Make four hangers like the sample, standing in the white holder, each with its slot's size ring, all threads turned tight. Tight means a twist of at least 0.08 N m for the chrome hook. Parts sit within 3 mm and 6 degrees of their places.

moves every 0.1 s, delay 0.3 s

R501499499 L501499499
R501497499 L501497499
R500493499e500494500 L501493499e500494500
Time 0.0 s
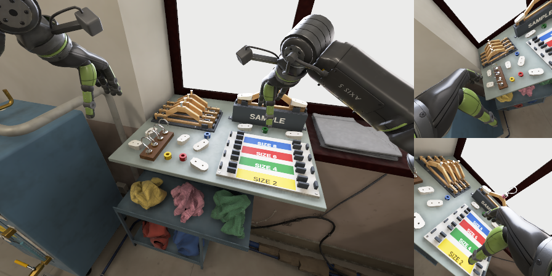C537 R543564364501600499510501599096t515488623i521606624m504606625r487607622l472604602e595549296 L440550352500600499490499401096t515512623i521394624m504394625r487393622l472396602e387543289 E505537

R500487499e500488500 L501486498e500487500
R501481498e500482500 L501481498e500482500
R501477498e499479500 L501477499e501480501
R501475499e498479501 L501475499e502479502
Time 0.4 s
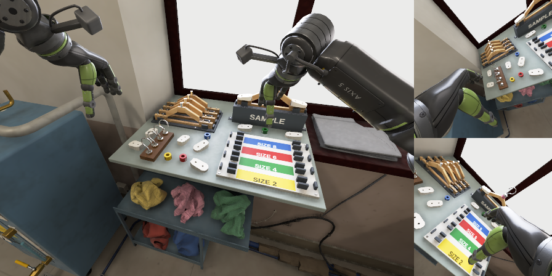C537 R543564364501600499510501599096t515488623i521606624m504606625r487607622l472604602e595549296 L440549352501600499489499401096t515512623i521394624m504394625r487393622l472396602e387543289 E505537

R501476499e498479501 L501475499e502479502
R501480499e500481500 L501479499e500481501
R501479499e500480500 L501479499e500480500
R501479499e500480500 L500479499e500480500
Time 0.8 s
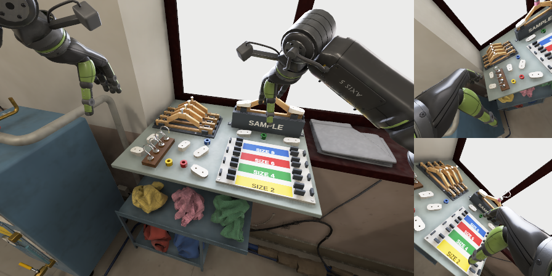C537 R543562364501600499510501600096t515488623i521606624m504606625r487607622l472604602e594548296 L440548352501600499489499401096t515512623i521394624m504394625r487393622l472396602e387542289 E505537

R501479498e500480500 L500479498e500481500
R501480498e500481500 L501480498e500481500
R501480499e499482500 L501480498e501481501
R501483499e500484501 L501482499e500483501
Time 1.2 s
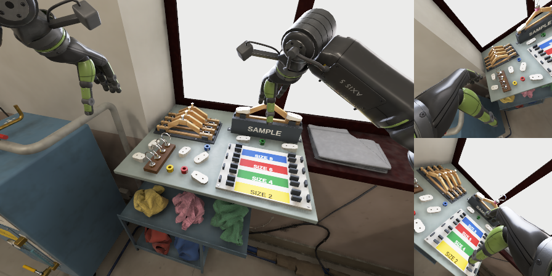C537 R543562363501600499510501599096t515488623i521606624m504606625r487607622l472604602e594548296 L440548351501600499489499401096t515512623i521394624m504394625r487393622l472396602e387542289 E505537

R500481498e500482500 L501480499e500481501
R501477499e500478500 L501476499e501478501
R501476499e499478500 L501476498e501478501
R501479498e500481500 L501480498e500480501
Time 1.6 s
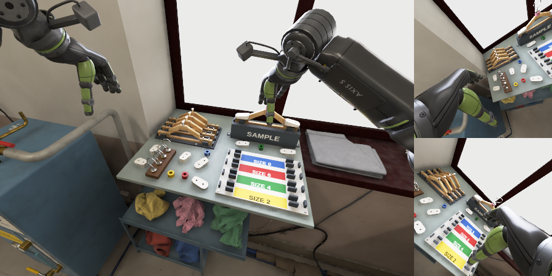C537 R543563363501600499510501599096t515488623i521606624m504606625r487607622l472604602e594548296 L440548351500600499490499401096t515512623i521394624m504394625r487393622l472396602e387542289 E505537

R501480498e500481500 L501480498e500480500
R501482499e500482500 L501481499e500482500
R501486499e500485500 L501486499e499485500
R501492498e501492500 L501492499e499491500
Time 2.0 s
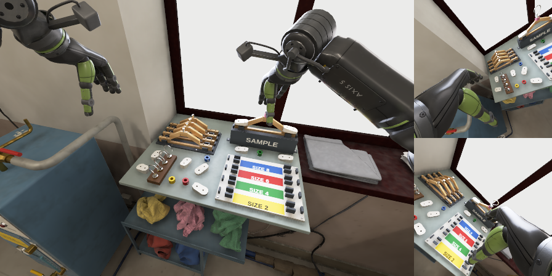C537 R543563363501600499510501600096t515488623i521606624m504606625r487607622l472604602e594548296 L440548351501600499489499401096t515512623i521394624m504394625r487393622l472396602e387542289 E505537

hold
hold
hold
R501498499
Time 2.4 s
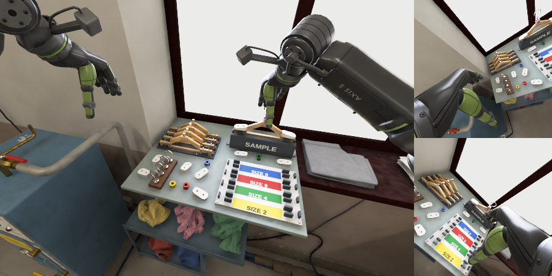C537 R543565363501600499510501600096t515488623i521606624m504606625r487607622l472604602e595549296 L440550351501600499489499401096t515512623i521394624m504394625r487393622l472396602e386543288 E505537

hold
B501500497
B503501490
B506502479
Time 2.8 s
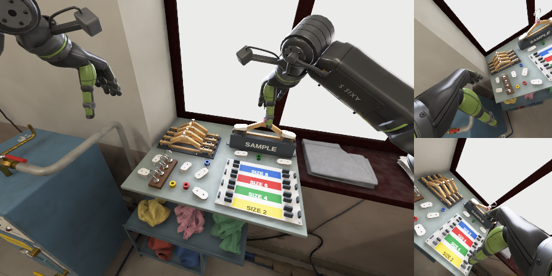C537 R543565363501600499510501599096t515488623i521606624m504606625r487607622l472604602e595549296 L440550351501600499490499401096t515512623i521394624m504394625r487393622l472396602e386543288 E505537

B510503468
B513504457
B515504448
B518505441
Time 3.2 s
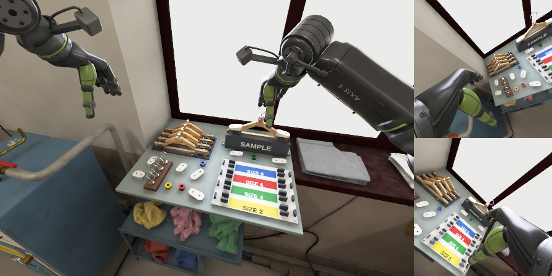C537 R544564364501600499510500599096t515488623i521606624m504606625r487607622l472604602e595549297 L440550352501600499490500401096t515512623i521394624m504394625r487393622l472396602e387543289 E505537

L502498497 B520505434
B521505429
B522506426
B523506423
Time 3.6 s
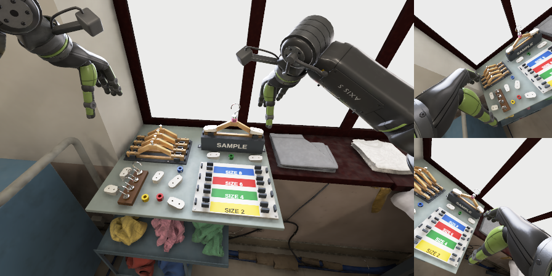C537 R544565364501600499510501599096t515488623i521606624m504606625r487607622l472604602e595549296 L440550351501600499489499401096t515512623i521394624m504394625r487393622l472396602e387543289 E505537

B523506423
B523506425
B522506428
B521505431
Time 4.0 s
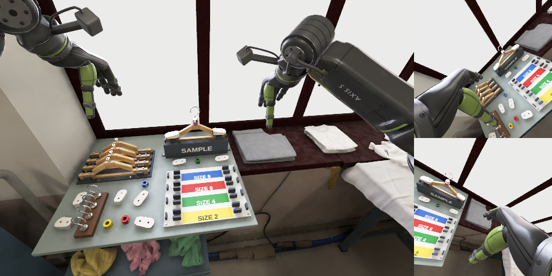C537 R544565363501600499510501599096t515488623i521606624m504606625r487607622l472604602e595549296 L440550351501600499489499401096t515512623i521394624m504394625r487393622l472396602e387543288 E505537

B518504439
B516504446
B513504454
B511503464
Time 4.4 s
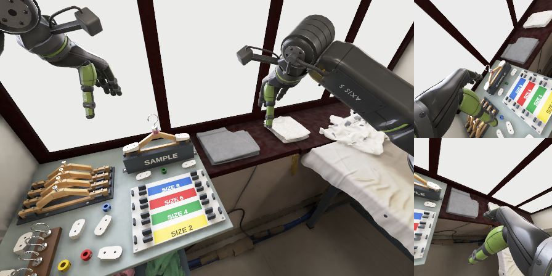C537 R544565363501600499510501599096t515488623i521606624m504606625r487607622l472604602e595549295 L440550351500600499489499401096t515512623i521394624m504394625r487393622l472396602e387543288 E505537

B508502475
B504502486
hold
hold
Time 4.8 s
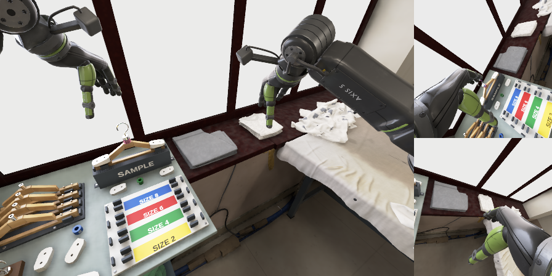C537 R543565363501600499510501599096t515488623i521606624m504606625r487607622l472604602e595549295 L440550351500600499489499401096t515512623i521394624m504394625r487393622l472396602e386543288 E505537

hold
hold
hold
hold
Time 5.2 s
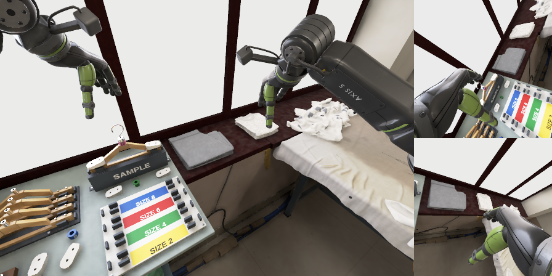C537 R543564363501600499510500600096t515488623i521606624m504606625r487607622l472604602e595549296 L440550351501600499490499401096t515512623i521394624m504394625r487393622l472396602e386543288 E505537

hold
hold
hold
hold
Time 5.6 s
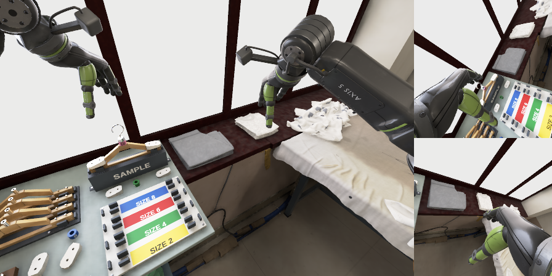C537 R543565363501600499510501599096t515488623i521606624m504606625r487607622l472604602e595549295 L440550351501600499490499401096t515512623i521394624m504394625r487393622l472396602e386543288 E505537

E505501
E525505
E556512
E589519
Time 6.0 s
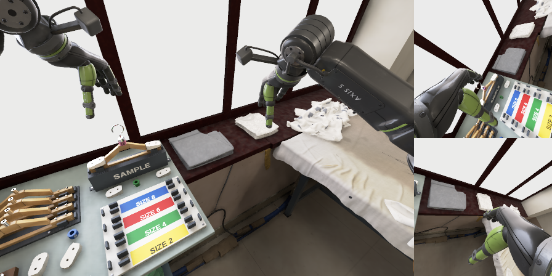C537 R544565363501600499510501599096t515488623i521606624m504606625r487607622l472604602e595549295 L441550351501600499489499401096t515512623i521394624m504394625r487393622l472396602e387543289 E506537

E615525
E627528
E623527
E603522
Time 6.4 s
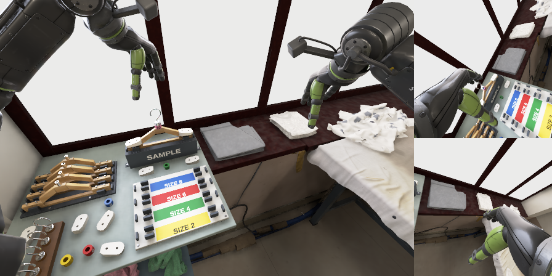C541 R584563343500600499541501591096t515488623i521606624m504606625r487607622l472604602e611548263 L482548364500600499458499409096t515512623i521394624m504394625r487393622l472396602e411542322 E524541

E570515
hold
hold
hold
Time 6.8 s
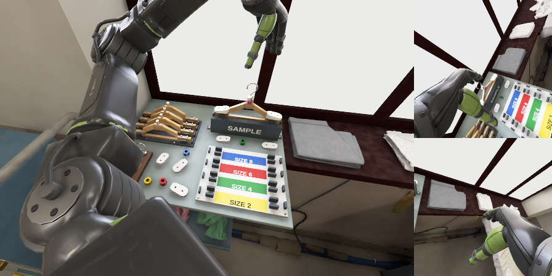C547 R627561294500600499578501562096t515488623i521606624m504606625r487607622l472604602e614546210 L546546359500600499422499438096t515512623i521394624m504394625r487393622l472396602e463539354 E551547

hold
hold
hold
hold
hold
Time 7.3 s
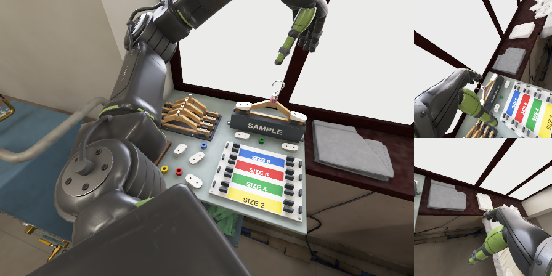C548 R630561287500600499581501558096t515488623i521606624m504606625r487607622l472604602e613545204 L553546356500600499418499442096t515512623i521394624m504394625r487393622l472396602e470539355 E554548

Li501500500r500511501l500502501
Li502500500m501500500r500542494l502524507
Li502500500m502500500r502563467l506554496
Lr503550448l507560468
Ll505537455
Ll501510465
Ll500500486
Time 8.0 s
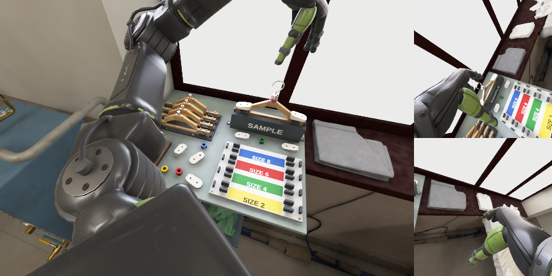C548 R630561287500600499581501558096t515488623i521606624m504606625r487607622l472604602e613545204 L553546356500600499418499442096t515512623i523395624m506394625r489458590l477451597e470539355 E554548

Lt500499500i501501500m500501500r500499495l500499494
L494501502500499500500t500488501i500515501m500512500
L484504508500497500500i500515501
L471512516500494500500t500486501i500513500m500512500
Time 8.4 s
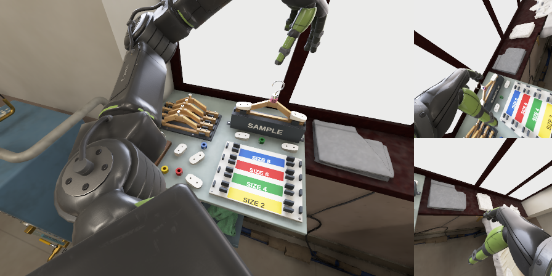C548 R630561287500600499581501558096t515488623i521606624m504606625r487607622l472604602e613545204 L553546356500600499418499442096t515512623i523395624m506394625r490461569l479462562e470539355 E554548

L460523523500492500500t500488500i500511500m500512500
L455532527500491500500t500487500i500512500m500512500
R499499499 L454535528500490500500t500488500i500512500m500512500
L455536527500490500500t500490500i500505500m500511500
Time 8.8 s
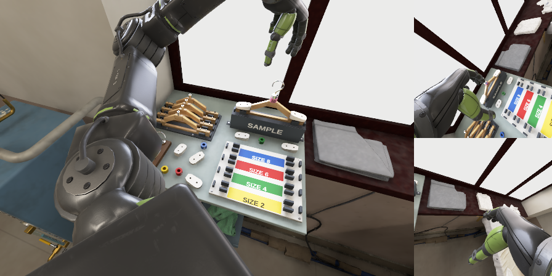C548 R630561287500600499581501558096t515488623i521606624m504606625r487607622l472604602e613545204 L541552364500600499423499436069t515495625i523413625m506410625r490460566l479461560e458544355 E554548

L456536526500491500500t500497500i500504500m500505500
L456537526501491500500t500498500m500504500
L457538526501491500500t500499500
L456539527500491500500t500489498i500506499m500506498r500500498l500500498
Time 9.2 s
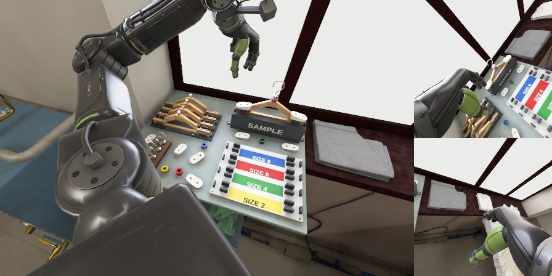C548 R630561287500600499581501558096t515488623i521606624m504606625r487607622l472604602e613545203 L522569377500600499434499425045t515483624i523424625m506424625r490460566l479461560e436550348 E554548

L456539527500490500500t500496500i500502500m500502500r500500499l501500500e472501479
L456540526500490500500t500501500i500498500m500499500r500500501
L458540525500491500500r500500501l500500501
L458541525501491501500i500498500
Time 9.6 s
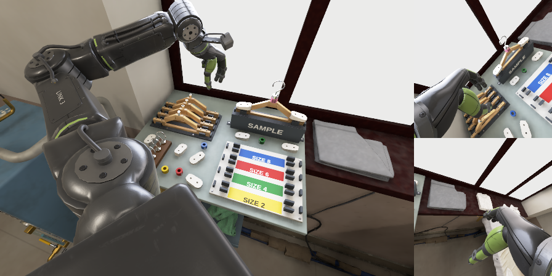C548 R630561287500600499581501558096t515488623i521606624m504606625r487607622l472604602e613545204 L503586389500600499445499416034t515477624i523429625m506428624r490460565l479461559e420551337 E554548

L458542525501491500500
L460541524500492500500
L463540522500492500500
L470537518501494500500
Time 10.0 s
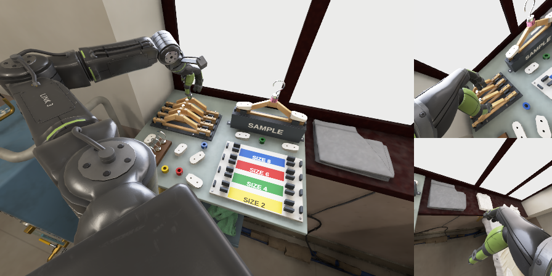C548 R630560287500600499581501558096t515488623i521606624m504606625r487607622l472604602e613545204 L485605401501600499457499410041t515481624i523425625m506425625r490460566l479461560e414549331 E554548

L478531513501495500500e503504504
L486523507
L492515503501498501500
L496509501
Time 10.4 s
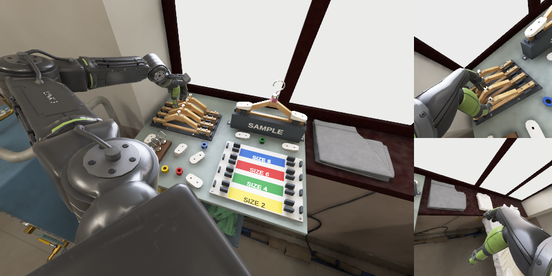C548 R631561287500600499581501558096t515488623i521606624m504606625r487607622l472604602e614545203 L471622410501600499466499406041t515481624i523425625m506425625r490460566l479461560e415549332 E554548

hold
hold
hold
hold
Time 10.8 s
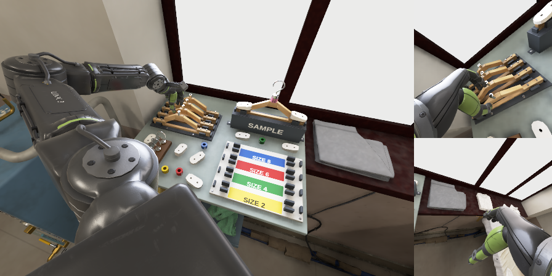C548 R631561287500600499581501558096t515488623i521606624m504606625r487607622l472604602e613545203 L469627412500600499468499405041t515481624i523425625m506425625r490460566l479461560e416550333 E554548

L500498498
L500497497
L500496497
L500497498
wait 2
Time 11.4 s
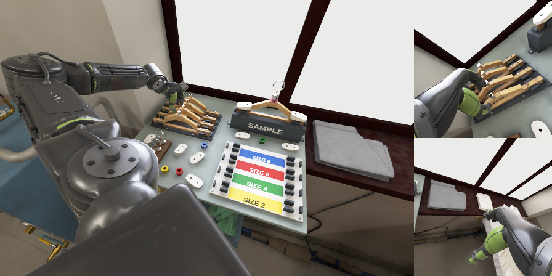C548 R630561287500600499581501558096t515488623i521606624m504606625r487607622l472604602e613545203 L469627411500600499468499405041t515481624i523425625m506425625r490460566l479461560e416550333 E554548

L501508499t500495500i500504500m500504500
L501517499
L501522499500501499500t500495500i500505500m500504500
L501523499t500496500i500504500m500504500
L500518499t500497500i500504500m500504500
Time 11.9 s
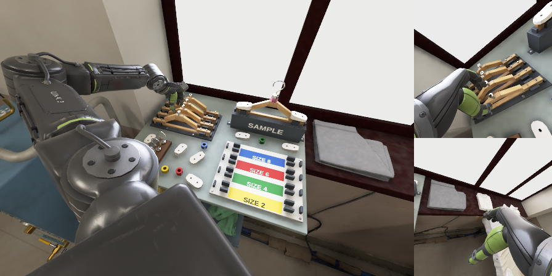C548 R631561287500600499581501558096t515488623i521606624m504606625r487607622l472604602e613545204 L469629411500600499468499405037t515479624i523427625m506428625r490460566l479461560e417550334 E554548

L501511498t500497500i500504500m501504500
L500505498t500496500i500504500m501504500
Li500504500m500504500
Lt500496500i500505500m500504500
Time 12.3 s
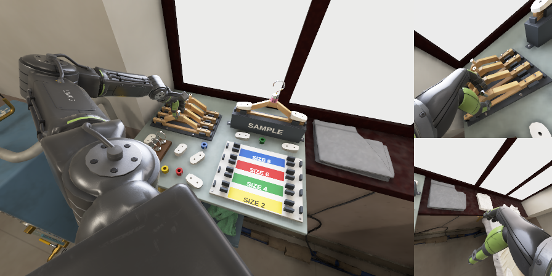C548 R630561287500600499581501558096t515488623i521606624m504606625r487607622l472604602e613545203 L469638411501600499467500406027t515474624i523433625m506433625r490460566l479461560e420551337 E554548

Lt500496500i500505500m500504500
Lt500496500i500505500m500504500
Lt500496500i500505500m500504500
Lt500496500i500502500m500504500
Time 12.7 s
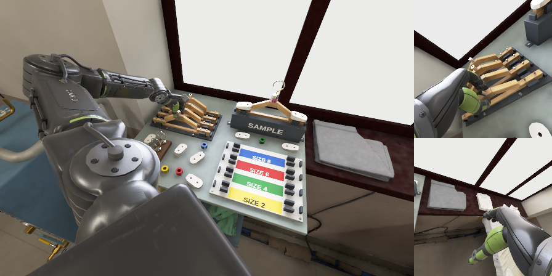C548 R630561287500600499581501558096t515488623i521606624m504606625r487607622l472604602e613545203 L469640411501600499467500406017t515470624i523438625m506438625r490460566l479461560e420552337 E554548

Lt501485495i499507497m499506497r500500499l500500499
Lt503471487i497514494m499512493r500500497l501500497
Lt504467484i497516493m499514492
L500496499t503474488i498513494m499512494r500500497l501499497
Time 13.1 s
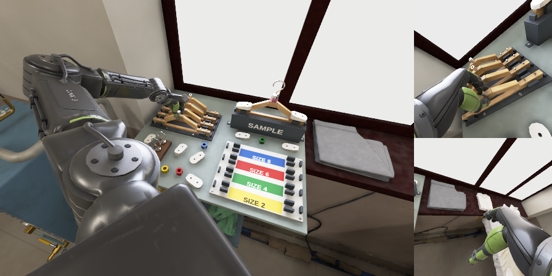C548 R630561287500600499581501558096t515488623i521606624m504606625r487607622l472604602e613545203 L469640411501600499467500406010t515467625i524442625m506442625r490460566l478461559e420552337 E554548

L500485499t502480492i498511496m499509496r500500497
L500474498t502484494i498509497m500507497r500500497l500500498
L500470497t501487495i499507497m500506497r500500497l500500498
L503472494t501489496i499507497m500505497r500500497l500500498
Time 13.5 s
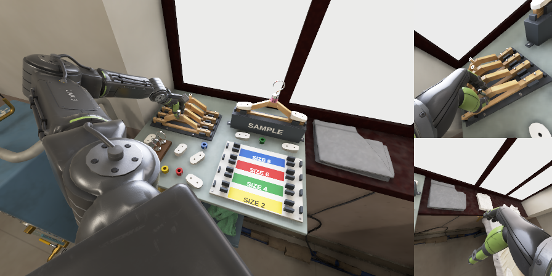C548 R630561287500600499581501558096t515488623i521606624m504606625r487607622l472604602e613545203 L470637411501600499467500406009t515465624i524442625m506442625r490460562l479460556e419551336 E554548

L512478485t501490497i499507498m500505498l500499498e492501493
L522486473500500499500t501491497i499505498m500504498r500499498l500499498
L531490462i499505499l500499498
L538492453499500499500t501491498m500503499r499499498
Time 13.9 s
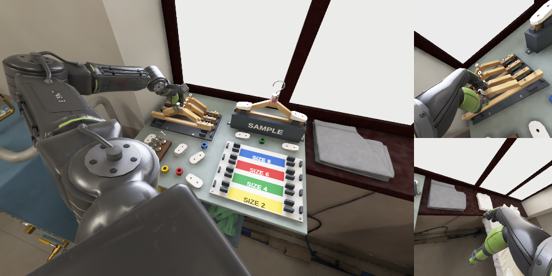C548 R631561287500600499581501558096t515488623i521606624m504606625r487607622l472604602e614545203 L472627408501600499467500406010t515466624i523441625m506441624r491460559l479460553e415550332 E554548

L541493450t501492498r499499499l500499499
L541494450500500499500
L540496450r500498499
L541497450499500498500
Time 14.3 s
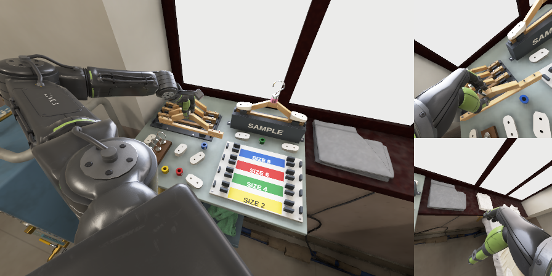C548 R631561287500600499581501558096t515488623i521606624m504606625r487607622l472604602e613546203 L487624389502600499467500406010t515466624i523441625m506441625r490459557l478459551e414550331 E554548

L540498451
L540499450499500499500t500493498
L541499450
L541500450499500499500
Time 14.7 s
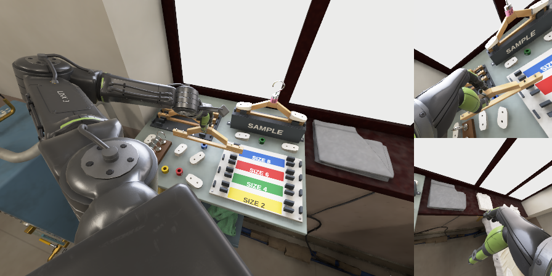C548 R630561287500600499581501558096t515488623i521606624m504606625r487607622l472604602e613546204 L505623368504600499467500406010t515466624i523441625m507441625r490457556l478458551e421552338 E554548

L541501450e558513530
L540502450500500499500
L538502453500500499500
L535504456
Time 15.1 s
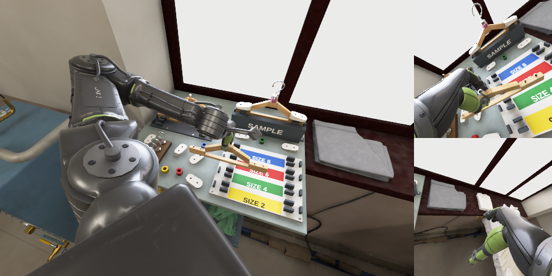C548 R630561287500600499581501558096t515488623i521606624m504606625r487607622l472604602e613545204 L523624346505600498467499406010t515466624i523442625m507441625r490457556l478458551e442557351 E554548

L528505464500500499500
L522505471e546511500
L514506481
L508506489499501500500
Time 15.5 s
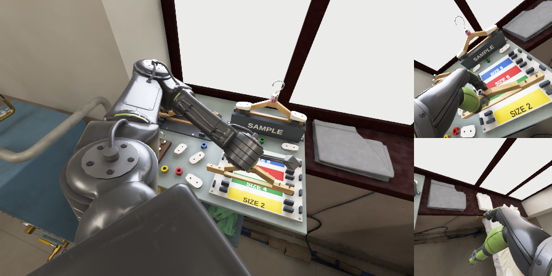C548 R630561287500600499581501558096t515488623i521606624m504606625r487607622l472604602e613545204 L537625327506600498467500406010t515466624i523442625m507441625r490457556l478458551e471565356 E554548

L503504494
hold
hold
Lt502493498i500504499
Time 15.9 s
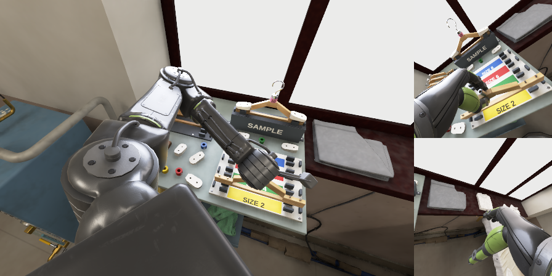C548 R630561287500600499581501558096t515488623i521606624m504606625r487607622l472604602e613545204 L542628322506600497467499406010t515466624i523442625m507441625r490457556l478458551e480568355 E554548

L500498499
hold
L500499499501499498500
L500502499501497496500t501494498i499504498m499502499
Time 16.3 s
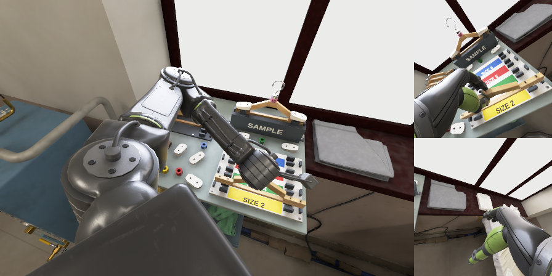C548 R630561287500600499581501558096t515488623i521606624m504606625r487607622l472604602e613545204 L542628322506600497467499406011t516467624i524441626m507441625r490457556l478458551e480568355 E554548

L499503499500496496500
L499504499500498498500
L499505499i499503499m500502499
L500508499
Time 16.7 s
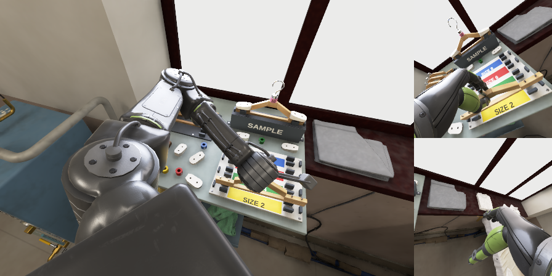C548 R630561287500600499581501558096t515488623i521606624m504606625r487607622l472604602e613545204 L542629322510599498470501405011t516467624i524442625m506441625r490457556l478458551e479569355 E554548

L499509499r500500501l500500501
L497510500t500495499
L497509500501500501500
L499509499501500503500
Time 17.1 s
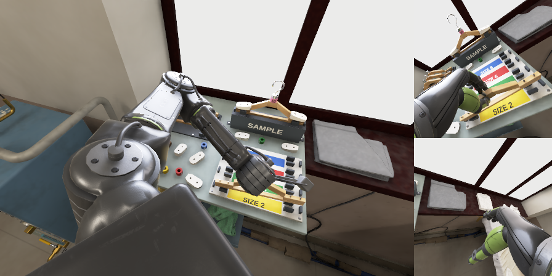C548 R630561287500600499581501558096t515488623i521606624m504606625r487607622l472604602e613545204 L542633322511599498470501405011t516467624i523441625m506441625r490457556l478458551e479571354 E554548

L502509498501500504500
L505509497501500504500e516503497
L504507497501500504500
L502502498501500502500
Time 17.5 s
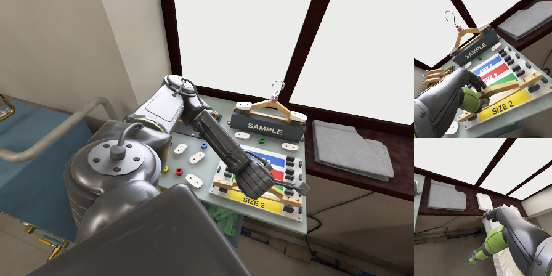C548 R630561287500600499581501558096t515488623i521606624m504606625r487607622l472604602e613545204 L542637322508600499470502405011t515467624i523441625m506441624r490457557l478458552e481573354 E554548

hold
Lt501495499i500504499l501501500
hold
Lm500502500
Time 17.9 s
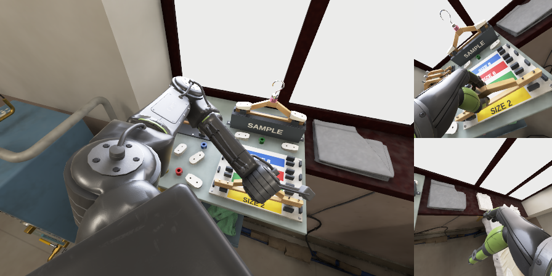C548 R630561287500600499581501558096t515488623i521606624m504606625r487607622l472604602e613545204 L543639322504600500470502404009t515466624i523442625m506442624r490457557l478458552e484573353 E554548

L500499499t501494499
L500500500
hold
Li499505499m500503499
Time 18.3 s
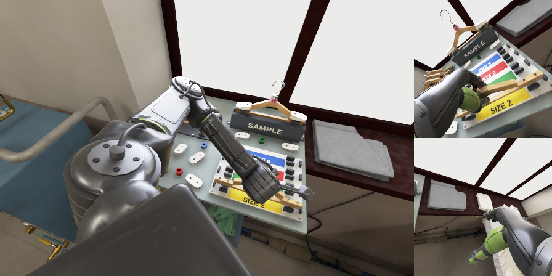C548 R630561287500600499581501558096t515488623i521606624m504606625r487607622l472604602e613545204 L543639322504600500470502405008t515465624i524443625m506442625r490457557l479459552e485574353 E554548

hold
hold
L499499499t500495499i499503499
Lt500498500i500501500m500501500
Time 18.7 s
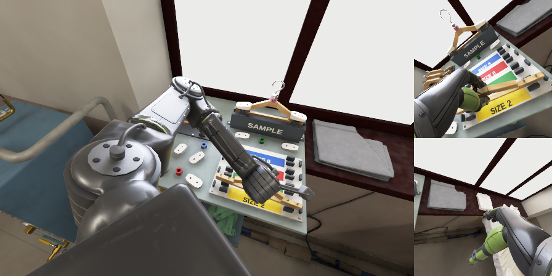C548 R630561287500600499581501558096t515488623i521606624m504606625r487607622l472604602e613545204 L543639322504600500470502405006t515465624i524443625m506443625r490457557l479459552e484574353 E554548

Lt500501500i500498500m500498500
Lt500503500i500496500m500496500
L500497499t500505500i500495500m500494500
L500494499t500517499i500483500m500482500r500500503l500502502
